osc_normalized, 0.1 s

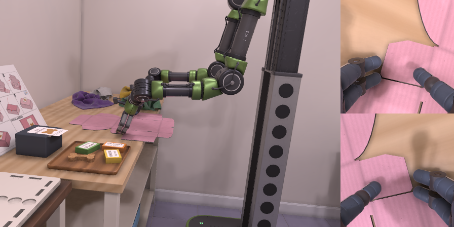R 584 -163 27, 38 14 -91, -17 -96 -22, 39, tips 0 -29 145, 12 28 147, -12 27 147. L 579 166 27, 39 -13 -91, 20 -95 22, 39, tips 0 29 146, 12 -28 147, -12 -27 147. Base. Camera 310 1495 414, 4 -97 -22, -99 -6 8

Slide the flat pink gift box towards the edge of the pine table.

[0.008, 0.000, 0.068, 0.000, 0.000, 0.000, 0.34, 0.000, 0.000, 0.000, 0.000, 0.000, 0.000, 0.000, 0.000, 0.000, 0.006, 0.003, 0.061, 0.000, 0.000, 0.000, 0.34, 0.000, 0.000, 0.000, 0.000, 0.000, 0.000, 0.000, 0.000, 0.000, 0.000, 0.000, 0.000]
